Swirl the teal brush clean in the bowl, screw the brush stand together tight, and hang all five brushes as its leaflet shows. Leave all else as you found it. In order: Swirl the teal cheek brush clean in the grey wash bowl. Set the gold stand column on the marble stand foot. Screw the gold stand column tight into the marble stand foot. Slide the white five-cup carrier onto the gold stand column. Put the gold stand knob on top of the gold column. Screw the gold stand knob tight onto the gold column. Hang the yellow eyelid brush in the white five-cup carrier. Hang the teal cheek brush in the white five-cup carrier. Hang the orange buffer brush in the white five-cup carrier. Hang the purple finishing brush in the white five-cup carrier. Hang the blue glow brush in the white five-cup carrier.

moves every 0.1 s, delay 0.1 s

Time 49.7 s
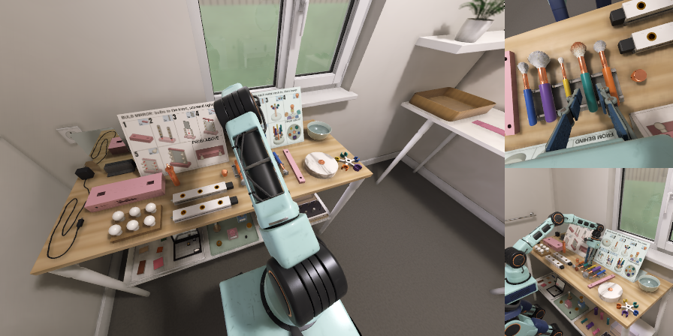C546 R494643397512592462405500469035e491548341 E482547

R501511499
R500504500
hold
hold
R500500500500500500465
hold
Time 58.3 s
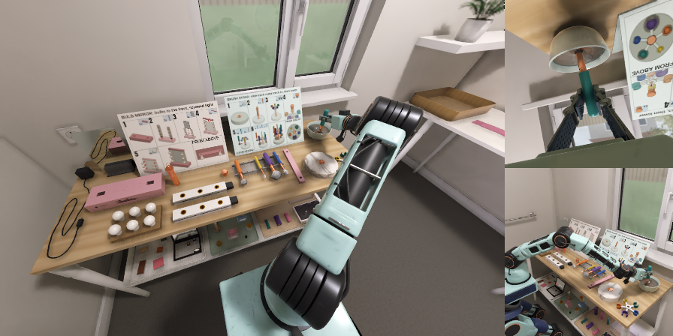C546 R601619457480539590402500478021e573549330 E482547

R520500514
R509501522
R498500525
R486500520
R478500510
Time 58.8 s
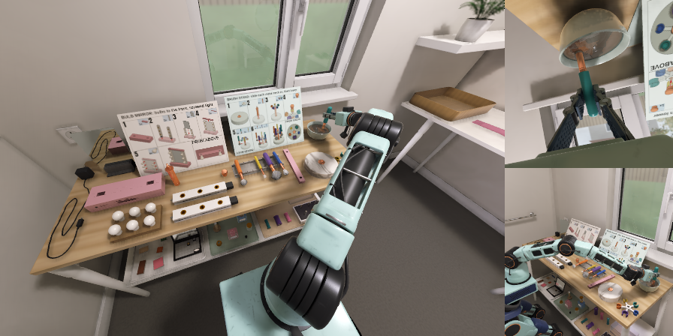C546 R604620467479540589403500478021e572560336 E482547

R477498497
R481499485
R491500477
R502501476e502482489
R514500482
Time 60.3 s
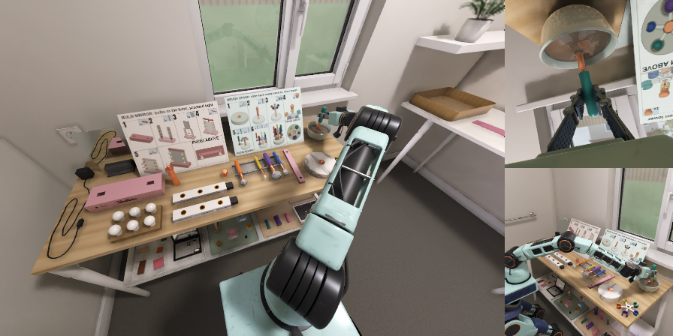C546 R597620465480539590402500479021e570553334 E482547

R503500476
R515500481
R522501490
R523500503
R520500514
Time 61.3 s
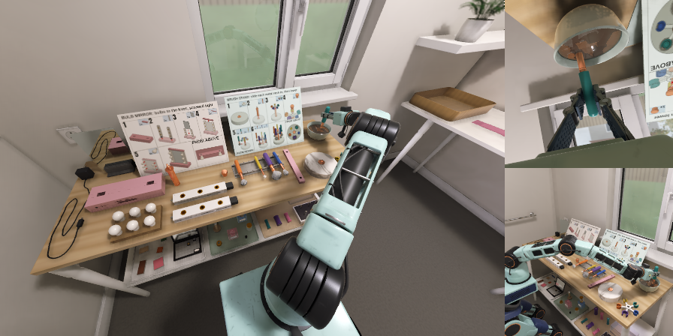C546 R603620468479539590403500478021e573560336 E482547

hold
R500500500
hold
hold
hold
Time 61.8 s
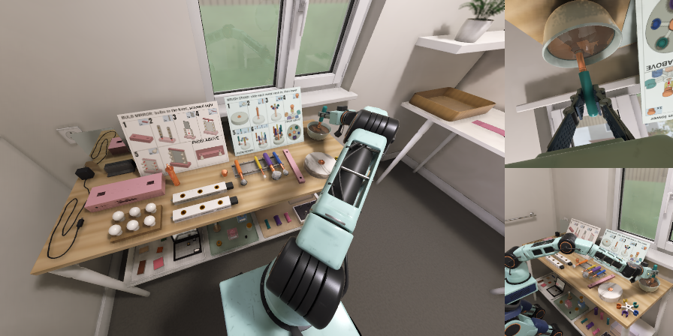C546 R600620468480539590402500478021e571558337 E482547

hold
R501500500
hold
hold
hold
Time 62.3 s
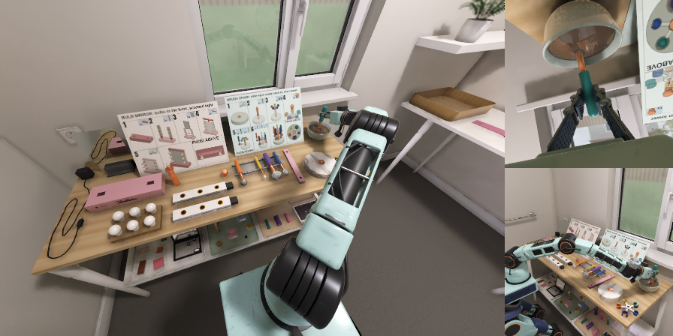C546 R600620468480539590402500478021e571558337 E482547

R492500492
R485500484
R490499478
R502500476499499500500
R514501481
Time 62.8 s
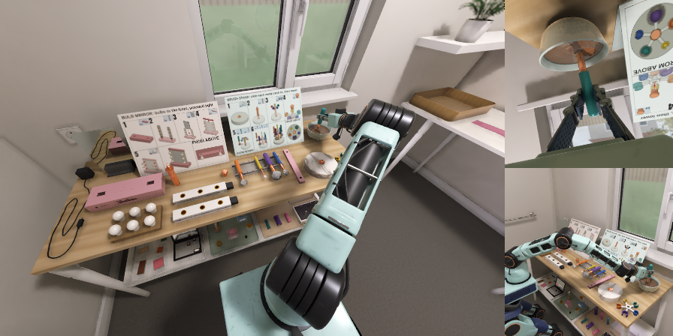C546 R597620461480539590402500479021e571550332 E482547

R522500490
R524501503
R520500514
R508500522
R497500524
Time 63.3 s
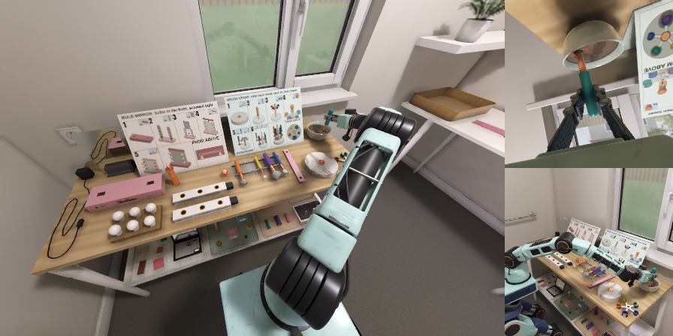C546 R606620461478540589403499477021e575555332 E482547

R486500519
R479500511
R477498498e490480498
R480500486e493473491
R491500477e500475487
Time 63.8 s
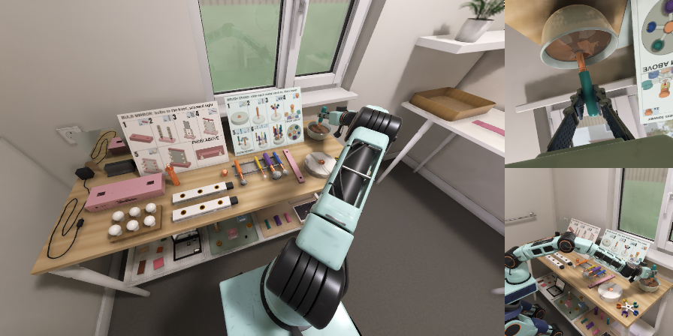C546 R598620466480539590402500478021e571556336 E482547

R503500475
R515500481
R522500490
R524501503
R520501514
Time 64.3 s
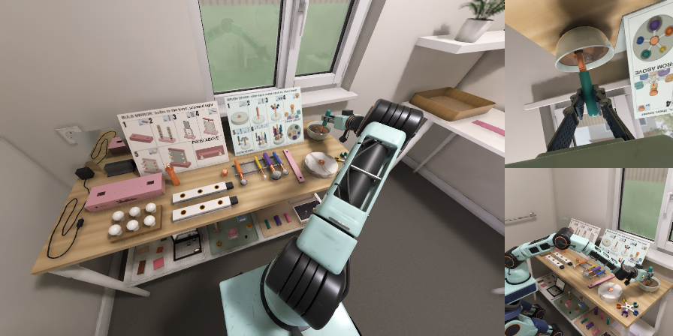C546 R603619457479539589403500477021e573549330 E482547

R508500522
R498500524
R486500519
R479500510
R477498498
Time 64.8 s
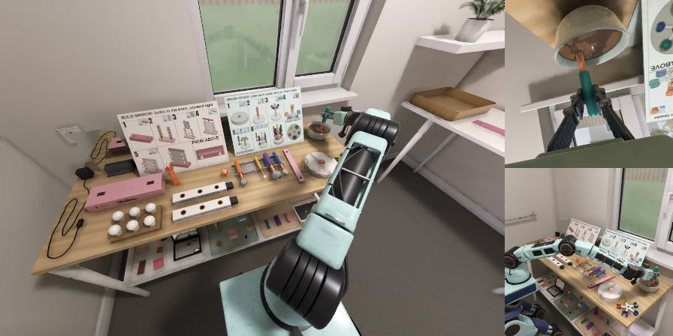C546 R601620468479539590403500478021e572559336 E482547

R480499486
R491500477
R503500475
R514500482
R522500490
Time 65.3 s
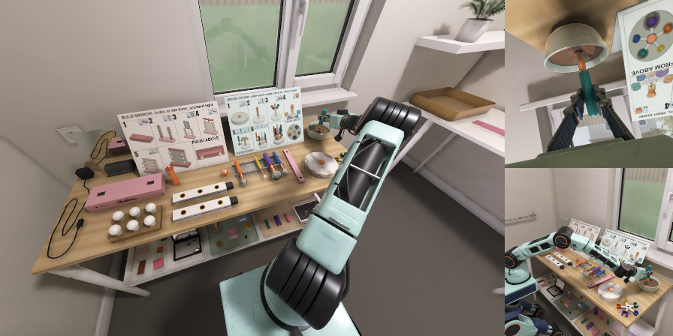C546 R599619458480539590402500478021e573548330 E482547

R523501503
R520501514
R509501523
R497500524
R486500519
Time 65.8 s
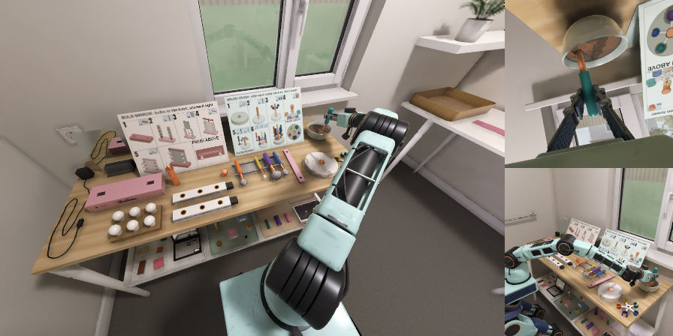C546 R606620464478540589403499477021e575558334 E482547

R480500511
R485498505
R495499501
hold
hold
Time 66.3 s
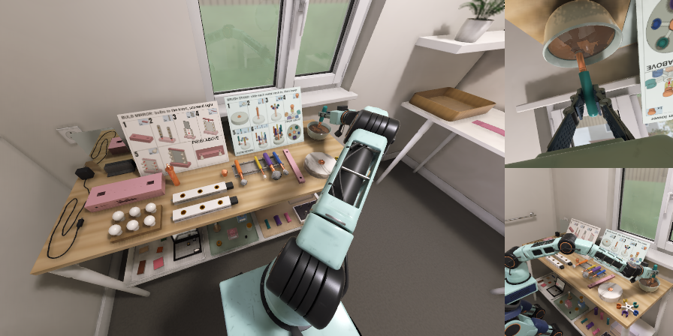C546 R600619468479539590403500478021e571559336 E482547

R498494491
R496486483
R501476484
R507473491
R507472497
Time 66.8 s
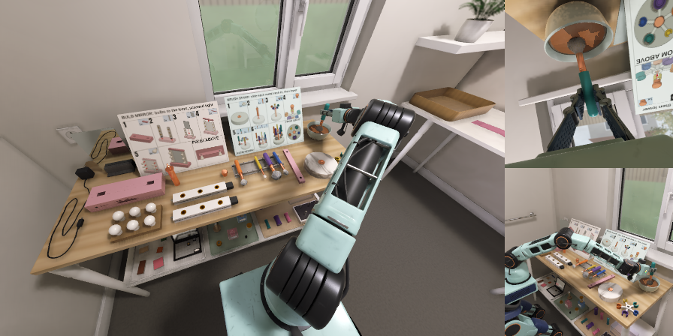C546 R600612463480539590402500478021e571550332 E482547

R503472499
R499476501
R497480499499500500500
R480484489493499498500
R462485479487499496500e462458492
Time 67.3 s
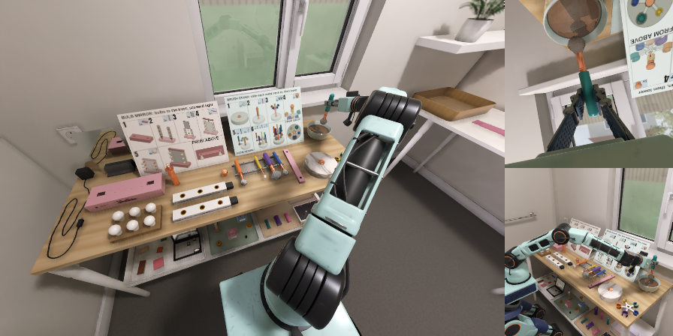C546 R598599460479543588403500477021e566541329 E482547

R454488473483500495500
R452494471482499495500
R452499471482499495500
R452502471481499495500
R453505472481499495500
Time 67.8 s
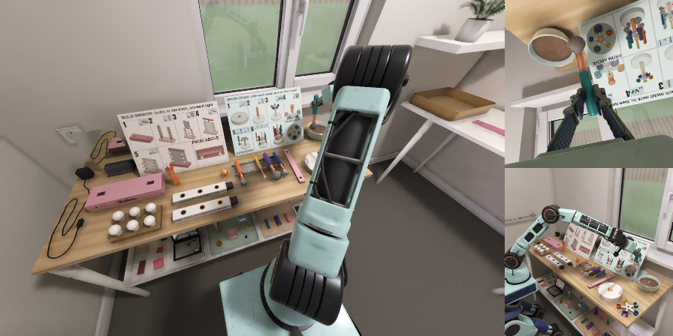C546 R573596445484570570403502476021e542521323 E482547

R452507471481499496500
R453508471482499496500
R453509472482499495500
R452512471481499495500
R453514472482499495500
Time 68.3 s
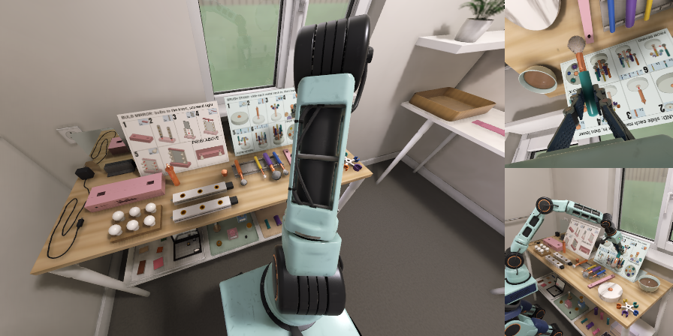C546 R547600430490590543403502474021e524516320 E482547

R453517472482499495500e468504504
R454518472482499495500
R454520473481499495500
R456521473481499495500
R456525473482499496500
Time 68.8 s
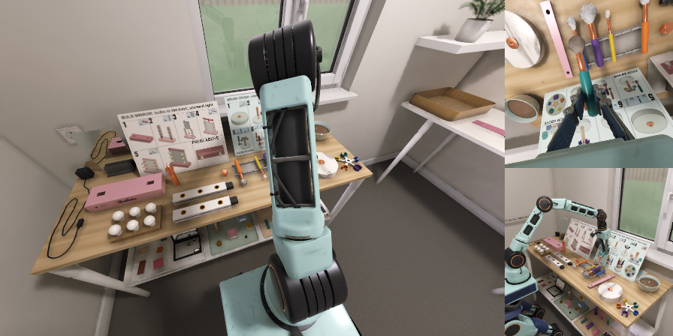C546 R523609415499599511404502472021e509519323 E482547

R456527474482499496500
R459529475482499495500
R461532476482499495500
R464535478483499496500
R468537480483500496500
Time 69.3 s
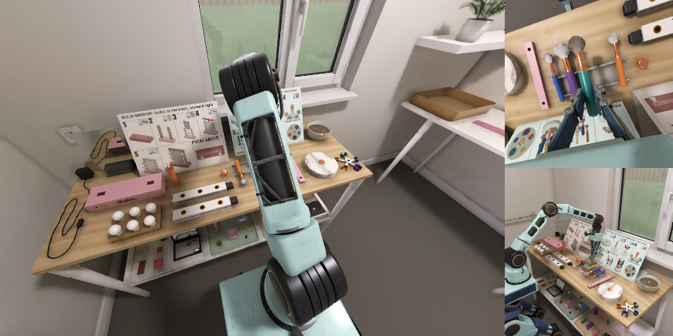C546 R501626401508597478405501470021e496533332 E482547

R477531486486500497500
R486522491490500498500
R495511495495500499500
hold
hold
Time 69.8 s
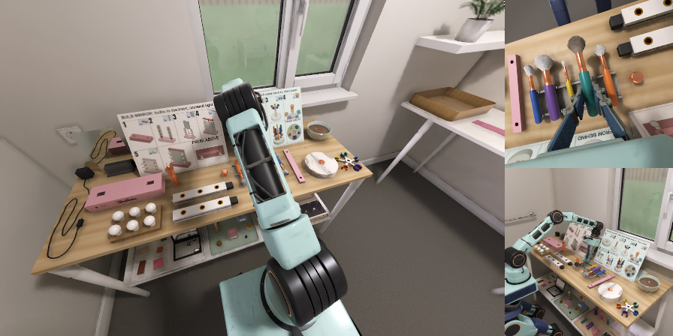C546 R494636397512592463405500469021e492544339 E482547

hold
hold
R500512501
R500523501
R500524500499500500500e495513505
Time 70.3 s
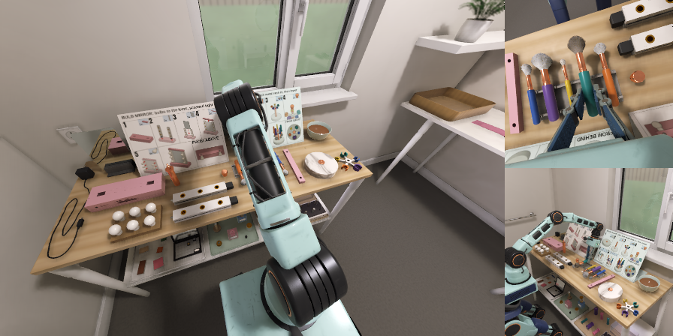C546 R494641397512592463405500469021e492546340 E482547

R500516500
R499509500
R500505500
R500503500
hold
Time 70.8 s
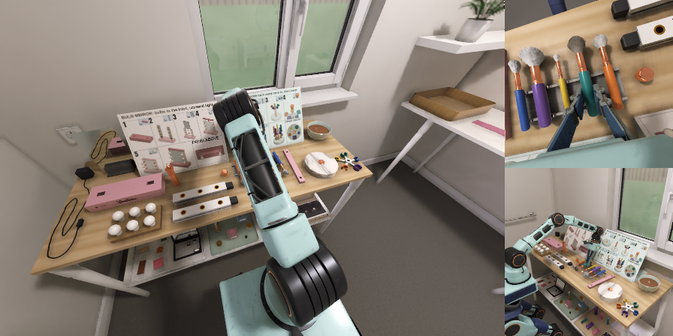C546 R494646397512592463405500469021e491549341 E482547

hold
hold
R500500500500500500513
hold
hold
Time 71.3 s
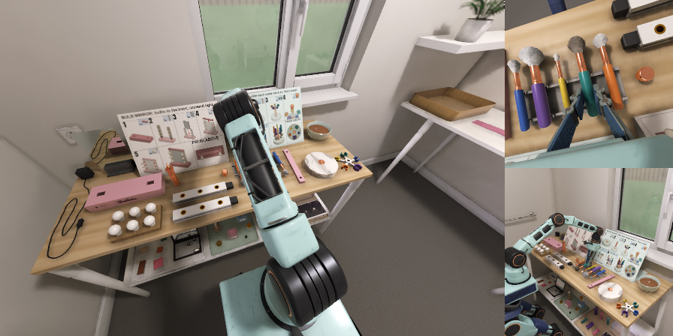C546 R494646397512592463405500469029e491549341 E482547

hold
hold
hold
hold
hold
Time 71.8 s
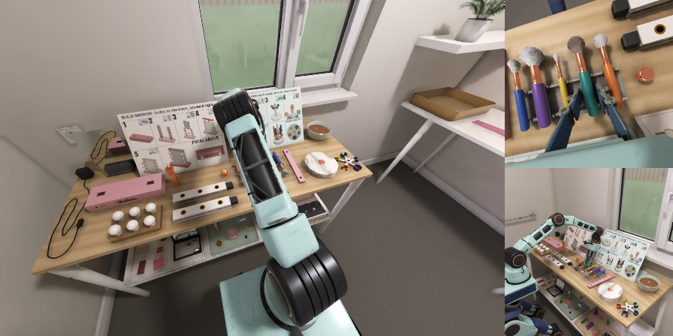C546 R494646397512592463405500469034e491549341 E482547

R500484501
R497469502501499500516
R486461497503495502500
R474463492504491503500
R465464488504490503500
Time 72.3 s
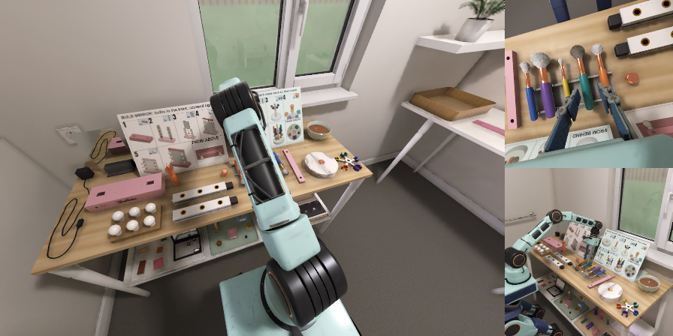C546 R490633396512593466406499465049e491543338 E482547

R462468487504490504500
R460472487504489504500
R458475486504489504500
R455478485504490504500
R455481484505490504500
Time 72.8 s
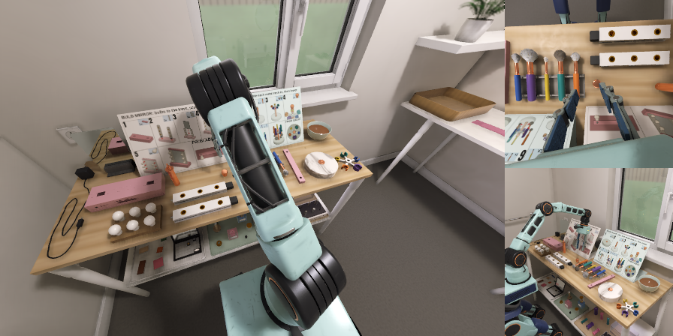C546 R466616388510597478417496445050e484529322 E482547

R454484485505490504500
R453486485505490504500e486494481
R451488484504489504500
R452491484505489504500
R453495485505490504500
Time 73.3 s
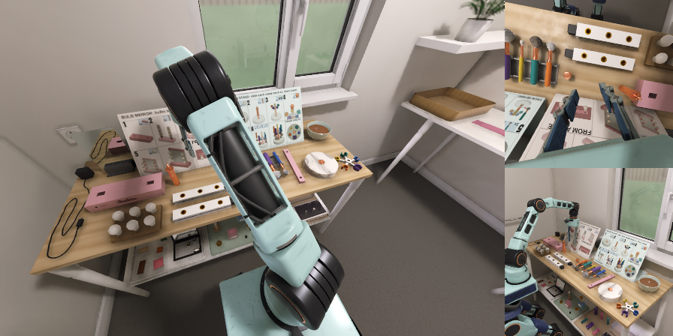C546 R442609381507599488428497430050e479525314 E482547

R451498483504490504500
R451503484505490504500
R454508484505490504500
R466510488504491504500
R478509493503493503500
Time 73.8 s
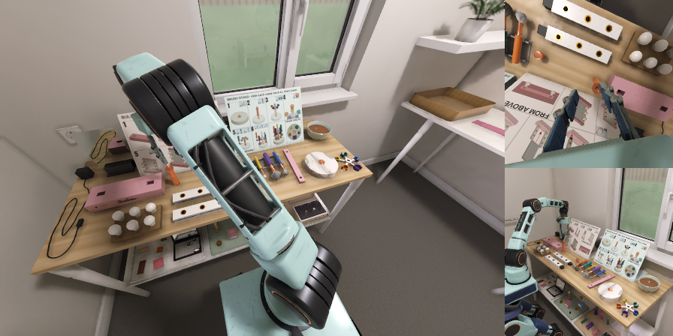C546 R416611372502600498445500417050e471526307 E482547

R490505498
hold
R500500500500500501500
hold
hold
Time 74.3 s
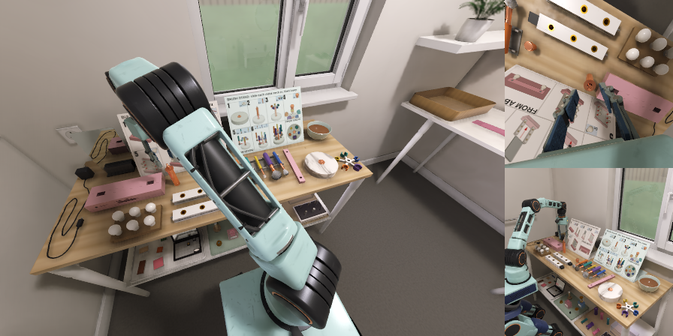C546 R413612371500600500447500415050e470526306 E482547

hold
R498517501
R496532501
R496534500
R499525500
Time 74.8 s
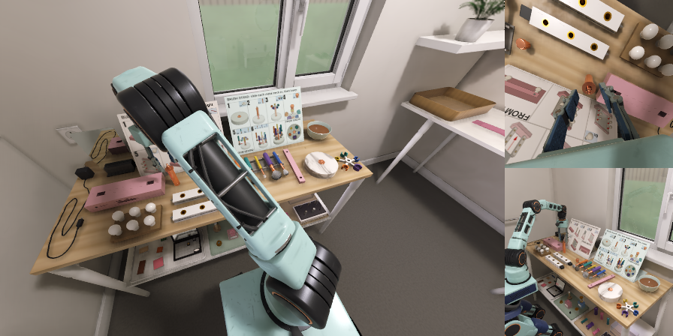C546 R412623371500600500447500415050e468530307 E482547

R501516500
R500509500
R500503500
hold
hold
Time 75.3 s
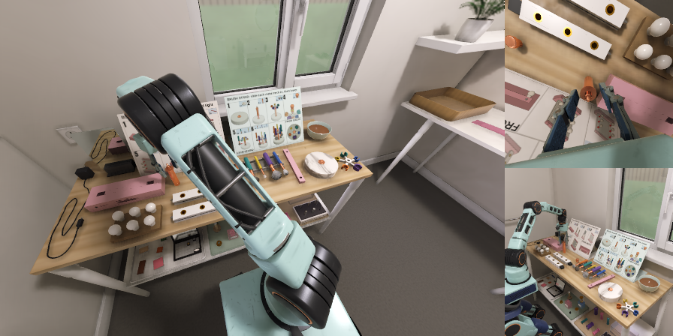C546 R412628371500600500447500415050e467531308 E482547

R500499500500500500467
hold
hold
hold
hold
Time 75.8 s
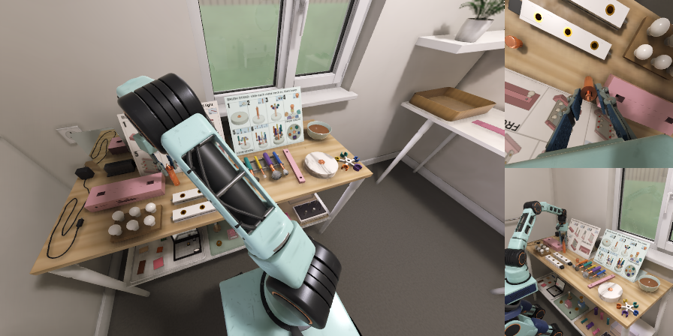C546 R412627371500600500447500415032e467531308 E482547

hold
hold
hold
R500488500
R504477501500499500500
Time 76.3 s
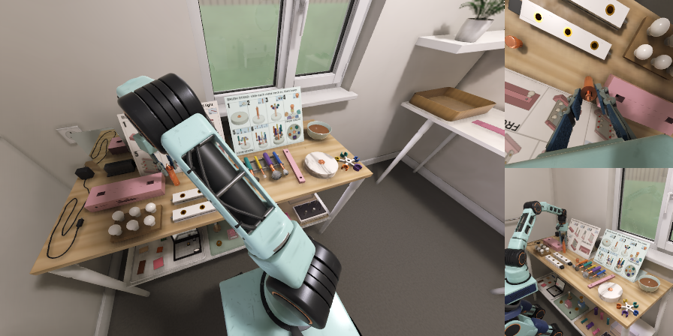C546 R412627371500600500447500415032e467531308 E482547

R522472503500496500500
R541477506500493500500e523475492
R551480507500491500500
R552483506500490499500
R553486507500490499500
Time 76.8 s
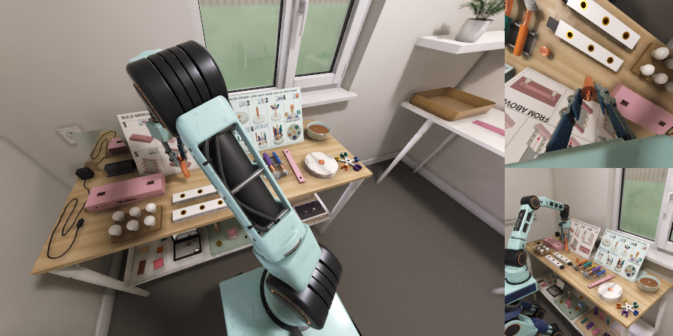C546 R430615373499600500457500410032e477521305 E482547

R552487507499491499500
R553488507499491499500
R553490507500491499500
R554491508500491499500
R555492508500490499500
